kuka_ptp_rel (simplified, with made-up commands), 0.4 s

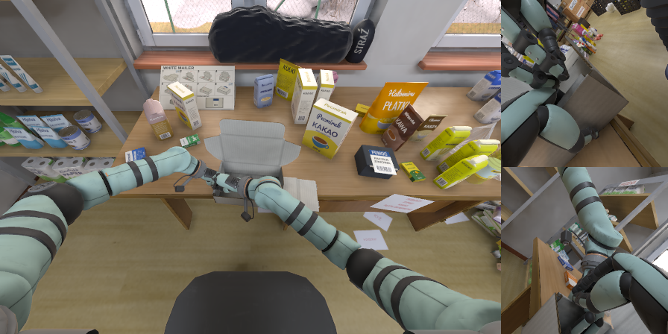R joints 27 11 -43 91 55 -34 -15, 436 118 853, 26 51 -82, 38 73 57, 0, tips 12 35 104, 18 42 105, 3 40 105. L joints 53 44 -68 77 118 -51 -59, 480 120 776, 11 -6 -99, 5 100 -6, 3, tips 14 -29 103, 18 -44 105, 7 -45 104. Torso joints 278. Base. Head 0 48. Camera 112 1 1397, 60 0 -80, 0 -100 0

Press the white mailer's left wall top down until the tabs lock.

R: PTP_REL {A1 1.93, A2 1.64, A3 -3.92, A4 -3.28, A5 0.00, A6 5.88, A7 -0.44}
R: SET_thumb({thumb_x 0.3, thumb_y 1.3, thumb_z -0.6})
R: SET_index({index_x -0.2, index_y -1.4, index_z -0.6})
R: SET_middle({middle_x 0.5, middle_y -1.6, middle_z -0.4})
L: PTP_REL {A1 -0.03, A2 -0.02, A3 0.07, A4 -0.14, A5 0.14, A6 -0.09, A7 -0.16}
L: GRIP(0.0)
